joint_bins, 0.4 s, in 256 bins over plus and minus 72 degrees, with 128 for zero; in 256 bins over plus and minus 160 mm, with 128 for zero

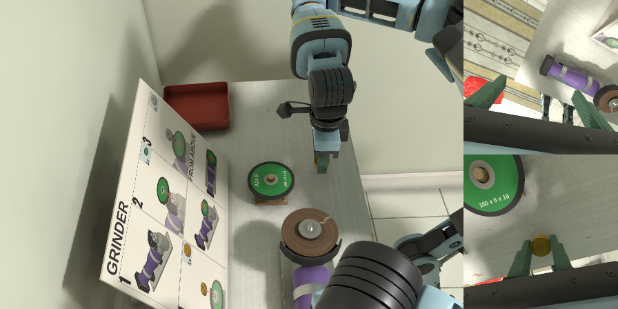R joints 123 52 -98 133 -95 85 -81, 379 -198 52, 1 0 -100, -30 -96 0, 31. L joints 141 45 -88 88 103 -105 46, 545 273 256, 0 0 -100, 0 -100 0, 110. Torso joints 339. Base. Camera 668 417 840, -10 -66 -75, -97 23 -7

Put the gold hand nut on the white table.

125 131 121 129 119 122 150 1 129 128 128 128 128 127 128 255 125 128 128 128
